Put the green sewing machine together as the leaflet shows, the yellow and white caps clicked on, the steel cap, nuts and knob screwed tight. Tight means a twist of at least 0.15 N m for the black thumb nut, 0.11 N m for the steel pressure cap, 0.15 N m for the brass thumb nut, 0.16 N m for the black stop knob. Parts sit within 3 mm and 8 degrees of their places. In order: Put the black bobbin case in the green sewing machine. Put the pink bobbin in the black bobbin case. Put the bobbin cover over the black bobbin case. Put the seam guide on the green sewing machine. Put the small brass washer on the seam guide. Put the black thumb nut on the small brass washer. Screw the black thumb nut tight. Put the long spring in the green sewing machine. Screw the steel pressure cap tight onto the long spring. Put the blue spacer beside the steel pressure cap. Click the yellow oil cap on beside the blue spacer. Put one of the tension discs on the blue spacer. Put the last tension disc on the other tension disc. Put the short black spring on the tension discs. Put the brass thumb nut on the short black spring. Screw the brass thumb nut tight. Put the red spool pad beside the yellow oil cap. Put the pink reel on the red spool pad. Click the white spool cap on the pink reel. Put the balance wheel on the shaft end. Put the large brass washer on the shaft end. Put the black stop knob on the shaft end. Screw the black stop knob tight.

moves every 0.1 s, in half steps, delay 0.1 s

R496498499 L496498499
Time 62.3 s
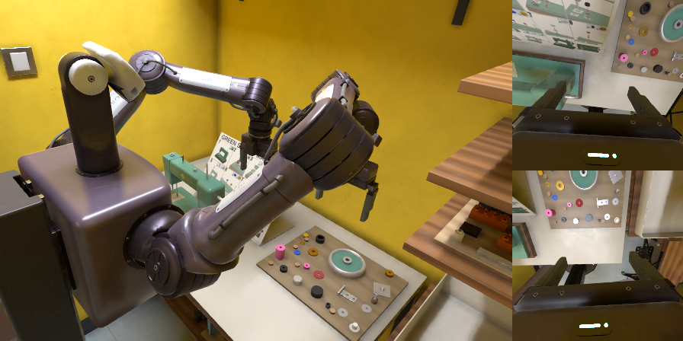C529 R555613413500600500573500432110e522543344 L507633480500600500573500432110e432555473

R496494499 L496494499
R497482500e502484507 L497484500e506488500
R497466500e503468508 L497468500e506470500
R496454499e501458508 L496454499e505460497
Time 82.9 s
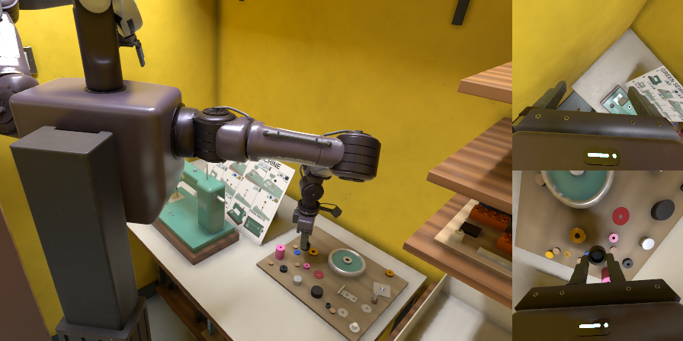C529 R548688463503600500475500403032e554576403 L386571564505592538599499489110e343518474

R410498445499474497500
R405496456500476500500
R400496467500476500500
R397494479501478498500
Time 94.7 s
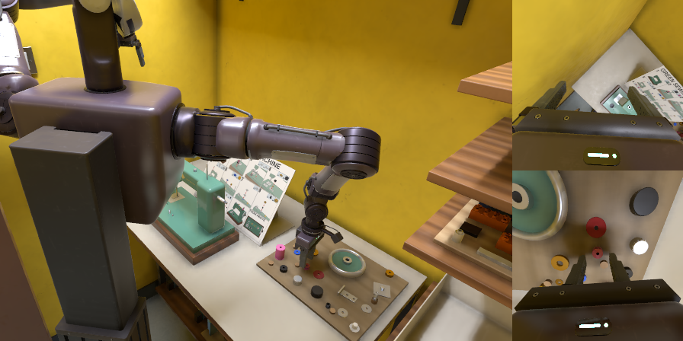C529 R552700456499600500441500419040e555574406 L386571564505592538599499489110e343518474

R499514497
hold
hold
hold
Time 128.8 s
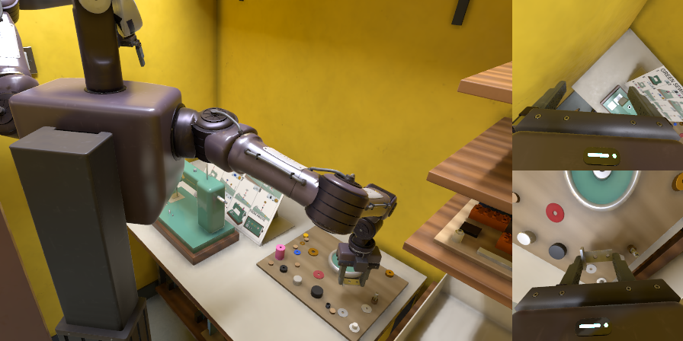C529 R580689427500600500600500503052e540585374 L385571564505592538599499489110e343518474

R499498497500398500500e513470513
R498498499500398500500
R498498499501398498500e510476511
R498498499502398501500
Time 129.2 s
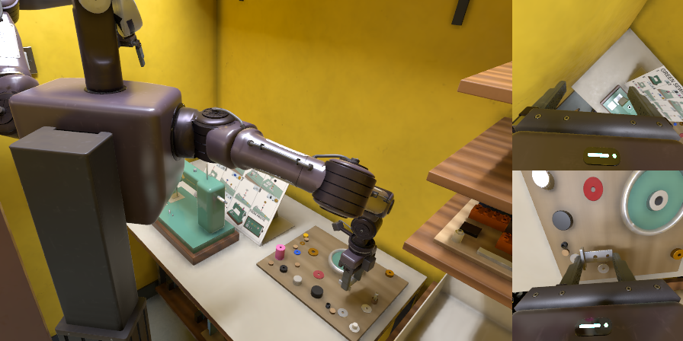C529 R580689427500600500569500573052e543578377 L386571564505592538599499489110e343518474

R498496499500398500500e511476516
R499496497500398500500
R498498499500398500500e509478513
R499498497501398498500
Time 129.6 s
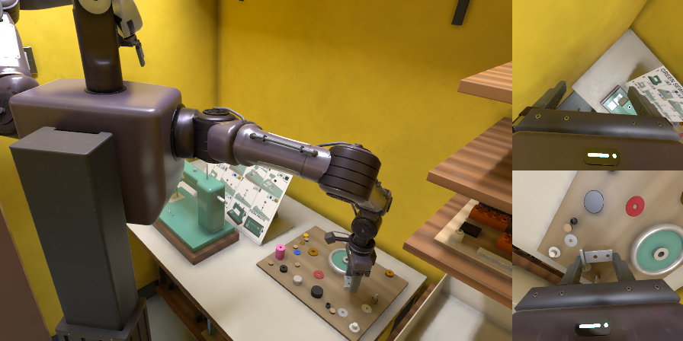C529 R580689426500600500497500600052e545573380 L386571564505592538599499489110e343519474

R498498499500398500500
R497498498500398500500e508480517
R497498498500398500500
R498498499500396500500e506486513
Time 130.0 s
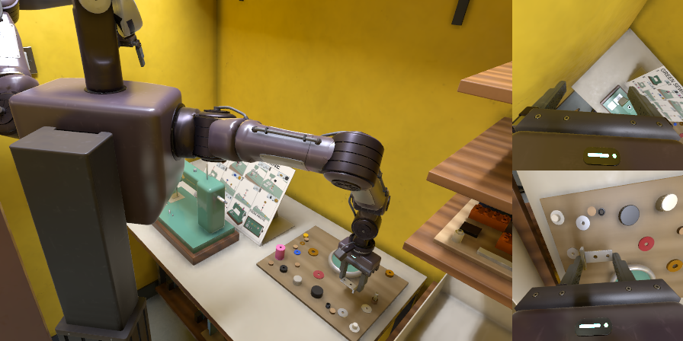C529 R580689426500600500421500561052e547567384 L386571564505592538599499489110e343519474

R498498499500396500500
R499496497500400500500
R497498498500406500500
R498498499500428500500e504494509
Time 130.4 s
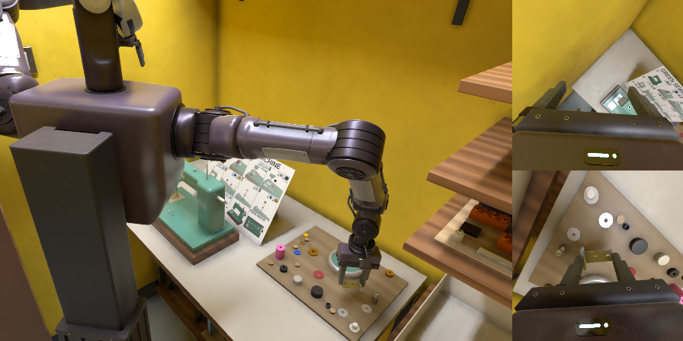C529 R580689426500600500400500498052e548564387 L386571564505592538599499489110e343518474

R498498499500454500500
R498498499500476500500
R498498499
hold
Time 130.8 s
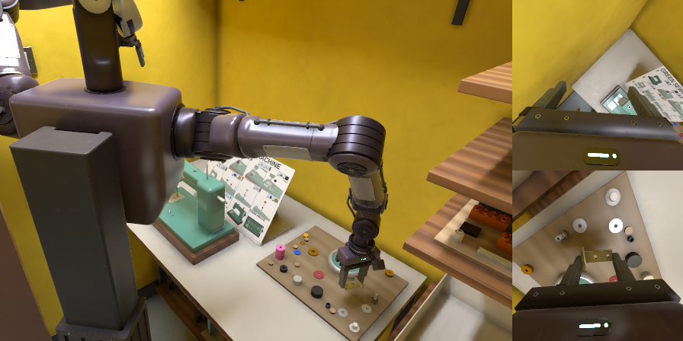C529 R580689427500600500405500467052e548563388 L386571564505592538599499489110e343518474

hold
R488498500500498500500
R476500501500494500500
R456502505501486498500
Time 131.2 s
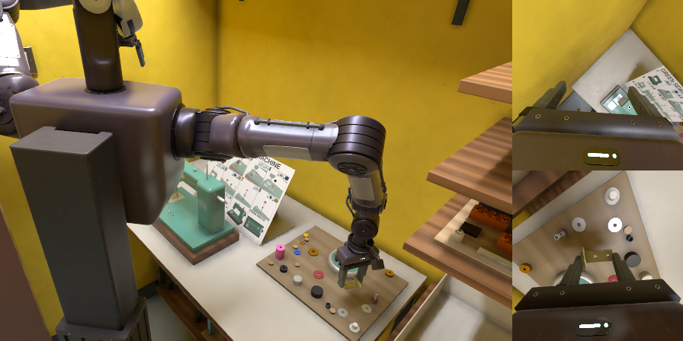C529 R578689427500600500406500466052e548562388 L386571564505592538599499489110e343518474

R437504510501480498500
R418504514500474500500
R404506517500468500500e500500500
R397508517500466500500e502504501
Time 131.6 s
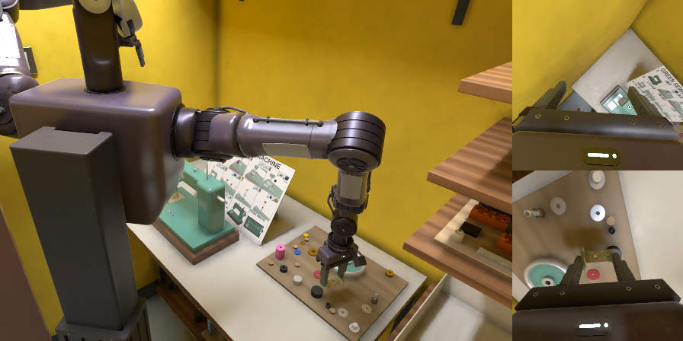C529 R563691430501600500413500451052e547560388 L385571564505592538599499489110e343518474

R397508520502466501500e507506512
R397508517501466503500e510512521
R396508519499466502500e515518529
R396508519500466500500
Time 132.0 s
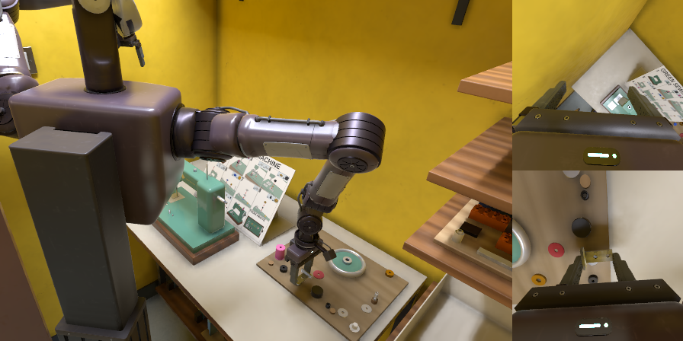C529 R541693434500600500429500430052e549562389 L385571564505592538599499489110e343518474

R396506519500464500500
R396508519500464500500
R396508519500466500500
R395508516500466500500
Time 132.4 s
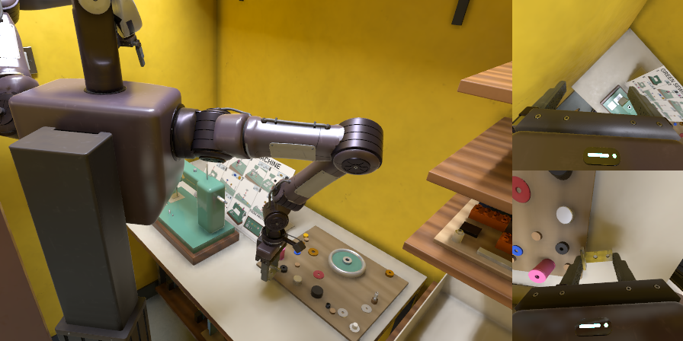C529 R518695439500600500451500413052e553568399 L385571564505592538599499489110e343519474

R397506517502466501500
R395504516502468501500
R394500513500468500500e492574616
R394494510500468500500e476578627
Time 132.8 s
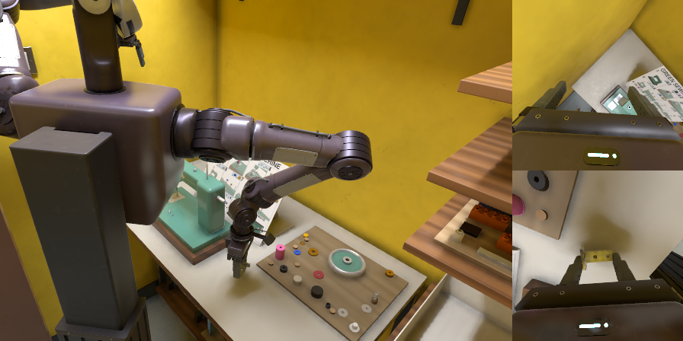C529 R495696442500600500474500403052e556581417 L386571564505592538599499489110e343519474

R396490510500472500500e457582631
R395486502498474499500e436590634
R396478500500476500500e407586635
R397472498500478500500
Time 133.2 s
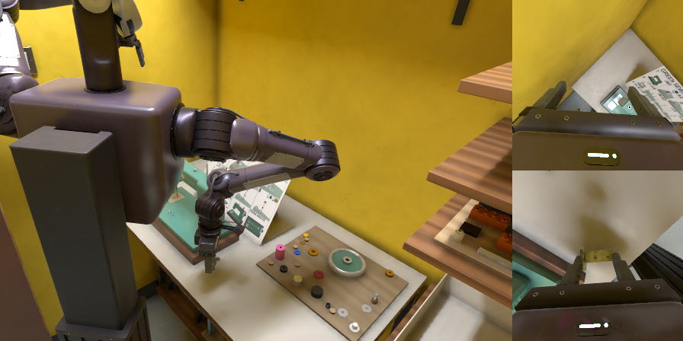C529 R469693444499600500498500400052e541604453 L385571564505592538599499489110e343518474

R400468500500478500500e367552626
R404466520501476498500e360506626
R410470540501472498500e373462613
R424476560498470499500e404430588
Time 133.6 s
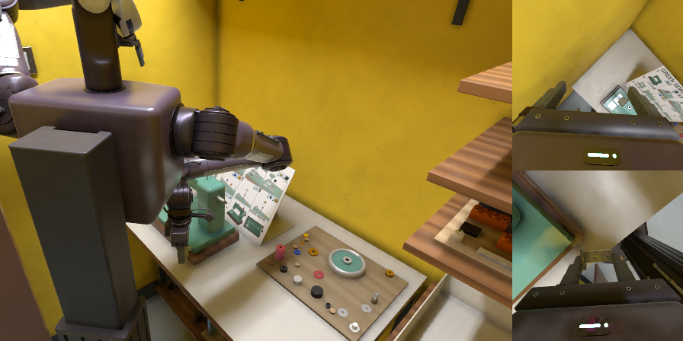C529 R450687447500600501514501401052e519610474 L385571564505592538599499489110e343518474

R435482575497468501500e432412566
R448486585499468502500e448406548
R458490592501468503500e465420530
R463492595501468503500e479448515
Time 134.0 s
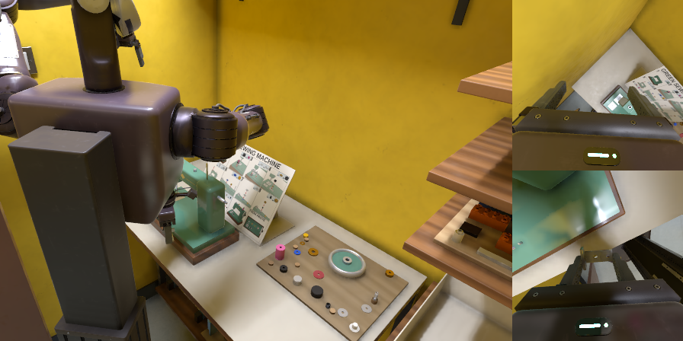C529 R437684465501600500538499407052e501592490 L385571564505592538599499489110e343518474

R465492596502468501500
R466494597502470501500
R470496595500470500500
R480496587500474500500
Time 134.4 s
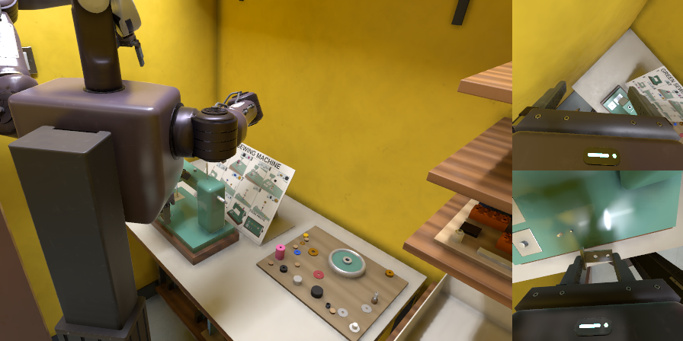C529 R428683490500600500561500421052e494582493 L385571564505592538599499489110e343518474

R491498573502480501500
R505502551502488501500
R517504530
R514506511
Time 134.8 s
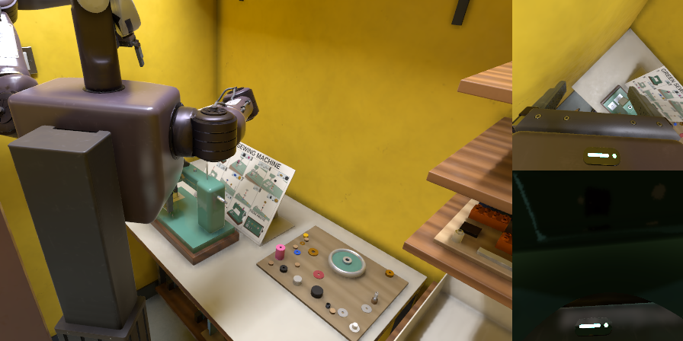C529 R428683502500600500569500427052e493581493 L385571564505592538599499489110e343518473

R506508502
hold
hold
hold
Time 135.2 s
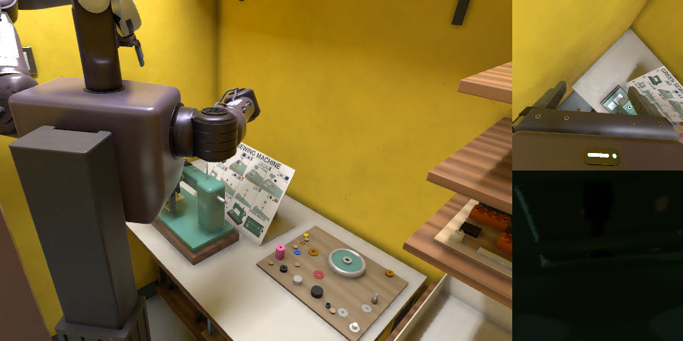C529 R429684503500600500568500427052e494581493 L385571564505592538599499489110e343518473

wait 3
R502500497
R505500496
hold
hold
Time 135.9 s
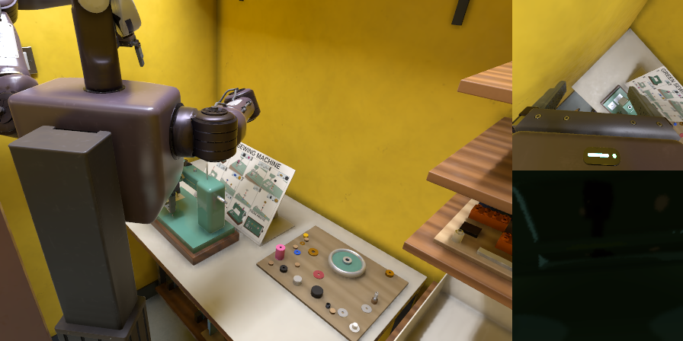C529 R429685503500600500568500427052e494581493 L385571564505592538599499489110e343518474

hold
R501504498
R500510500
R501512498
R501512498
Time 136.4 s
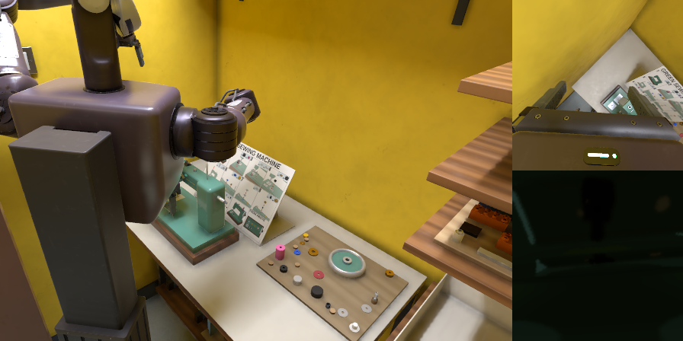C529 R429686503500600500568500427052e494582493 L385571564505592538599499489110e343518473

R501518498
R501522498
R502516497
hold
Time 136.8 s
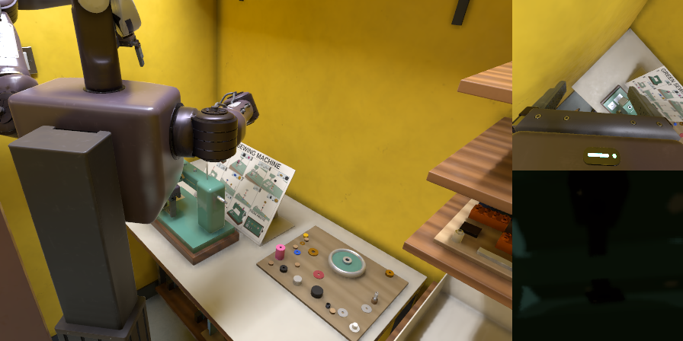C529 R429690503500600500568500427052e493584493 L385571564505592538599499489110e343518473

hold
hold
R501498498500500500510
R501498498500500500508
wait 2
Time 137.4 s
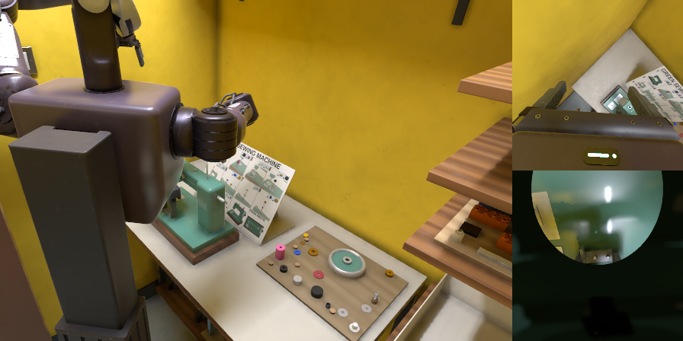C529 R429691503500600500568500427052e492585493 L385571564505592538599499489110e343518473

hold
hold
R501490498
R501478498
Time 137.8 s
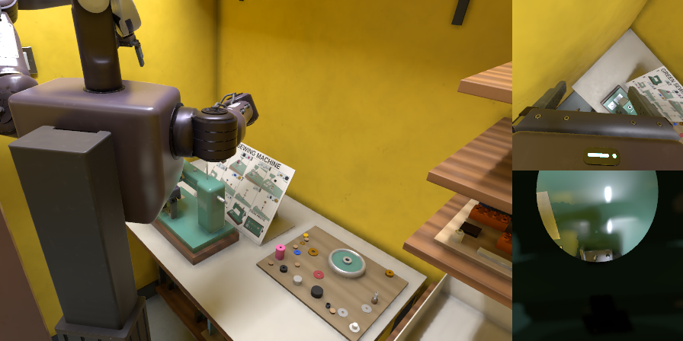C529 R429691503500600500568500427060e492585493 L385571564505592538599499489110e343518473

R498466489
R488460474500502500500
R494466454500510500500
R514482430500522500500
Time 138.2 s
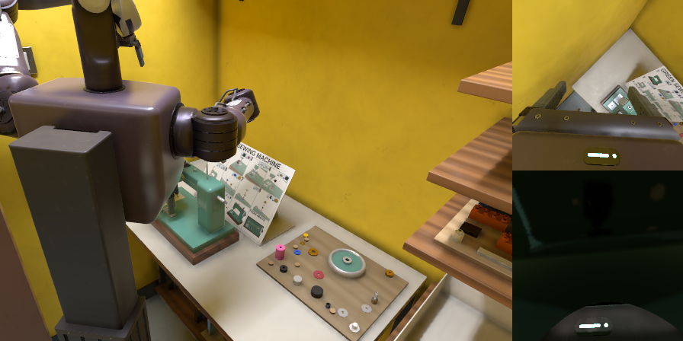C529 R427683499500600500567500426060e493582493 L385571564505592538599499489110e343518474

R532498416500530500500
R544506412500534500500
R552510412500538500500
R555510414500538500500
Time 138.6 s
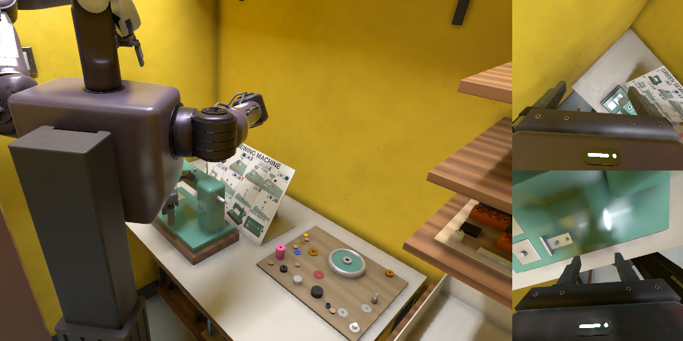C529 R435683481500600500548500412060e500584492 L385571564505592538599499489110e343518474

R558508421500538500500
R561506427500538500500
R566506433500536500500
R572506439500536500500
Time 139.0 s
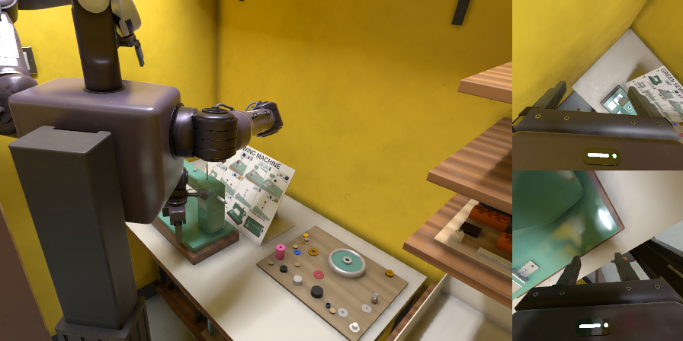C529 R450685463500600500517500402060e515589485 L385571564505592538599499489110e343518474

R578504445500538500500
R582502453500538500500
R589502462498536499500
R593502469498536499500e605468391
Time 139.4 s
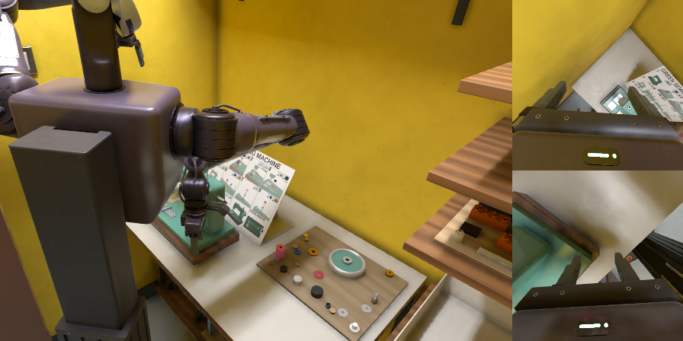C529 R465686454500600500492500400060e529589475 L385571564505592538599499489110e343518474

R594500475500536500500
R596498480500534500500
R597498486500534500500
R595498492500534500500
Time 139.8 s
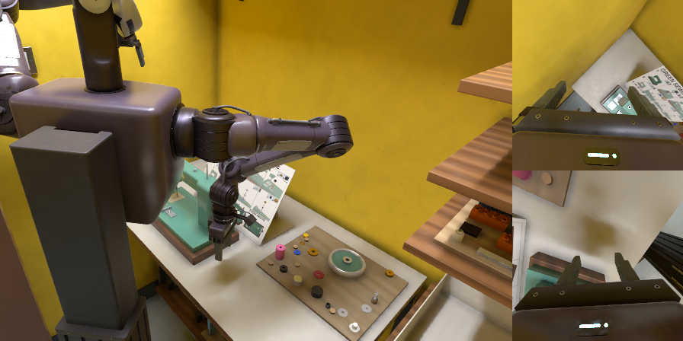C529 R489686449500600500463500407060e555580434 L386571564505592538599499489110e343518474

R594498494500534500500
R592498497501536498500e492482367
R589498502501538498500e488476411
R583500508498538499500
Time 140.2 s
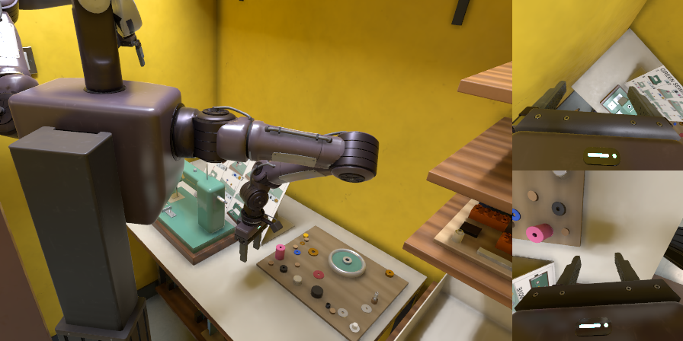C529 R507685448499600500442500419060e555577407 L386570564505592538599499489110e343518474

R577500513500538500500
R567500517501536498500
R559500519501536498500
R553500522500538500500
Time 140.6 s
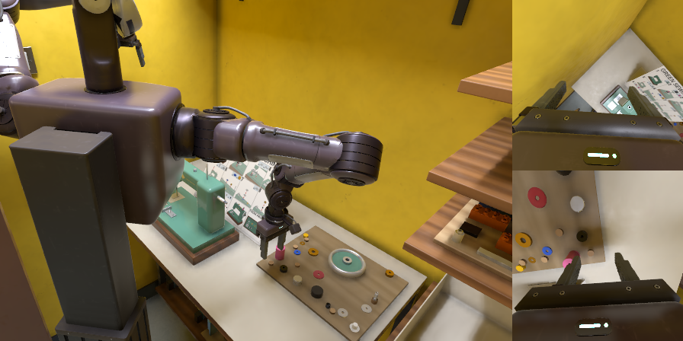C529 R526686453500600500419500441060e552574397 L386571564505592538599499489110e343518474

R549502524500538500500
R545502526501536498500
R541502529501536498500
R537502531500538500500
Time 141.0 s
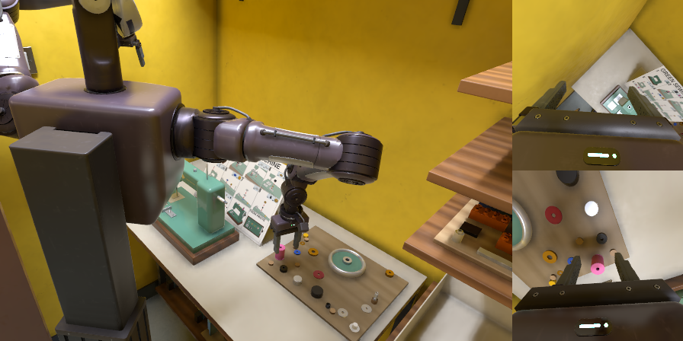C529 R535686458500600501407500463060e553574398 L386571564505592538599499489110e343518474

R533502533498538499500
R531502534498536499500
R528504534501536498500
R525504535501536498500
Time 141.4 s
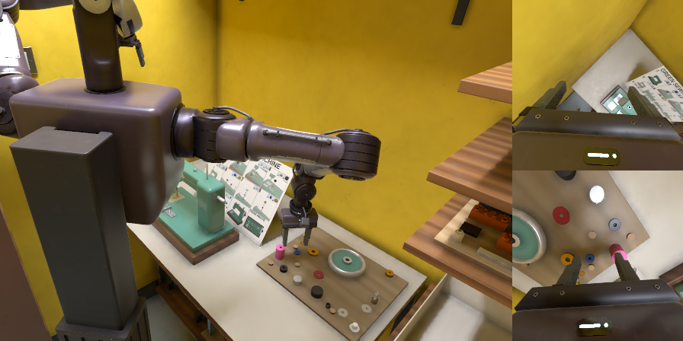C529 R543687465500600500400500492060e555575405 L386571564505592538599499489110e343518474

R521502537500538500500
R520502539500538500500
R519504541501536498500
R519506541501536498500
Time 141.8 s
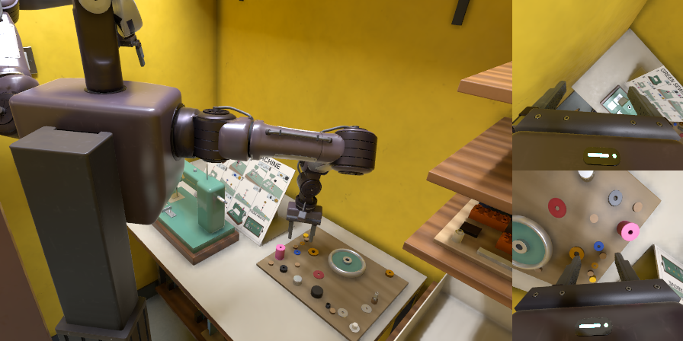C529 R548689474500600500402500521060e556577412 L386571564505592538599499489110e343518474

R516510541500536500500
R517518540500536500500
R515526536501534498500e499506557
R509530523501522498500
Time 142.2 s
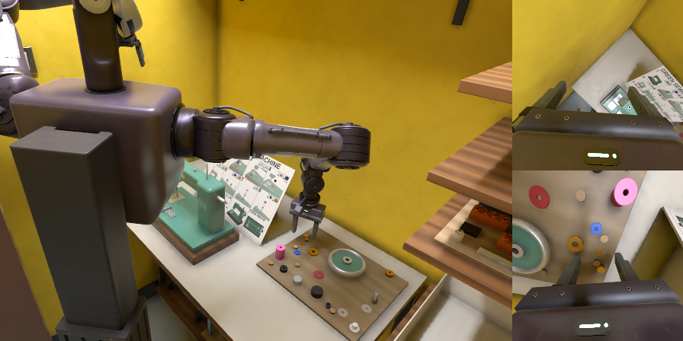C529 R552693484500600500412500547060e556578422 L385571564505592538599499489110e343518474

R506526513503510499500
R500516500500504500500
hold
hold
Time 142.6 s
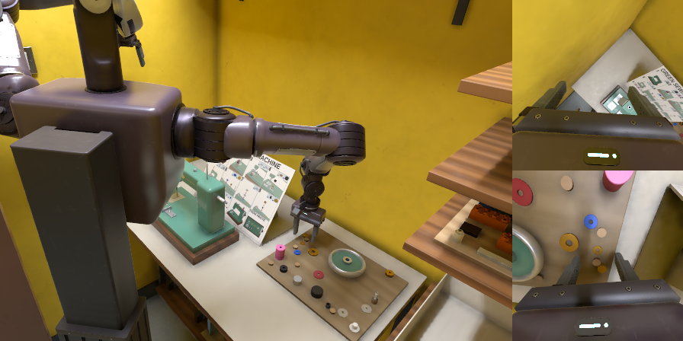C529 R553697486500600500416500554060e555579429 L386571564505592538599499489110e343518474

hold
hold
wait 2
R496498500
hold
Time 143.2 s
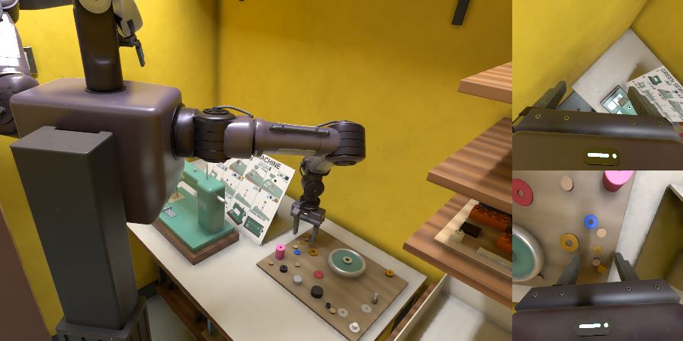C529 R553697486500600500416500554060e555579429 L386571564505592538599499489110e343518474

hold
R498498499500500500471
hold
hold
hold
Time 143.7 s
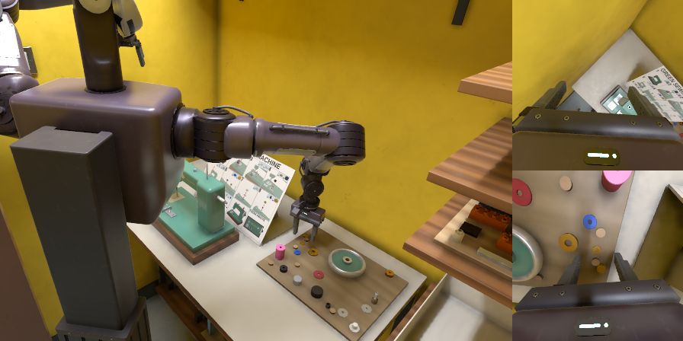C529 R553697487500600500416500554043e555580429 L386571564505592538599499489110e343518474

hold
hold
hold
R498504496
R498516496
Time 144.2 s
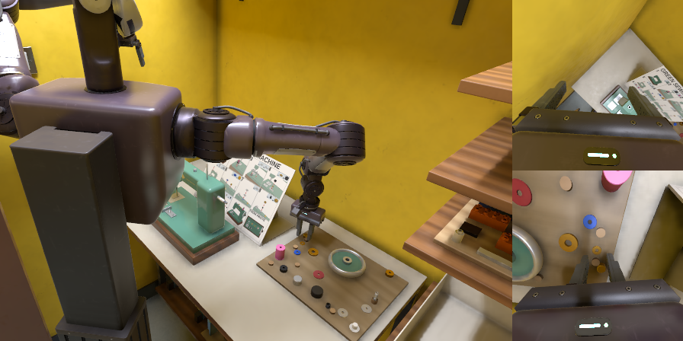C529 R553697487500600500416500554031e555580429 L385571564505592538599499489110e343518474

R499526497
R498528499
R498518499
R498506499
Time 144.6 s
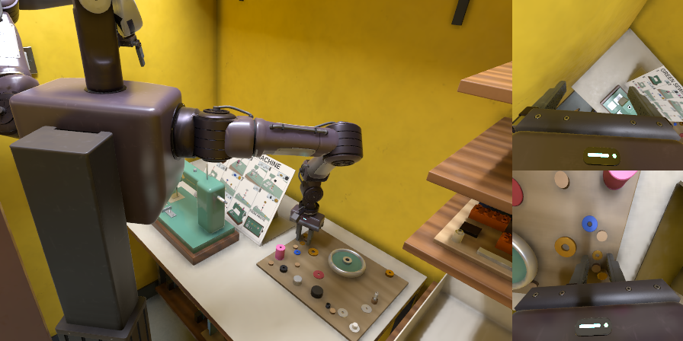C529 R553703486500600500416500554031e555581432 L386571564505592538599499489110e343518474

hold
hold
R498498499501500498469
R498498499
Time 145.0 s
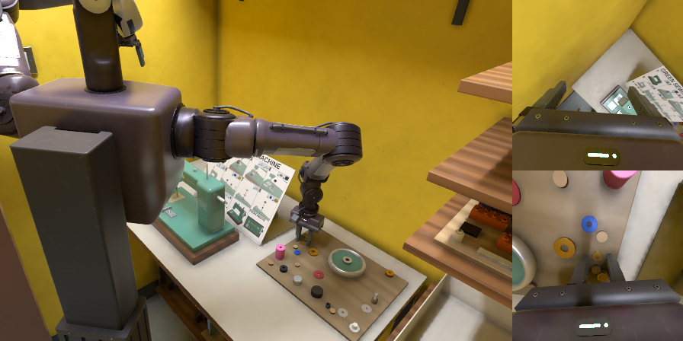C529 R553704486500600500416500554031e555582432 L385571564505592538599499489110e343518474

hold
hold
hold
hold
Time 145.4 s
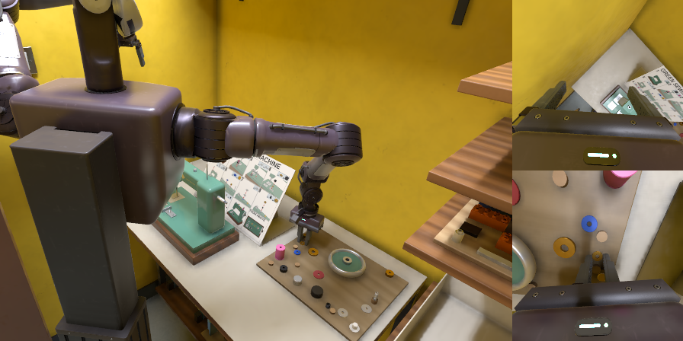C529 R553704486500600500416500554018e555582432 L386571564505592538599499489110e343518474

hold
R497488498
R497474498
R495454492500494500500
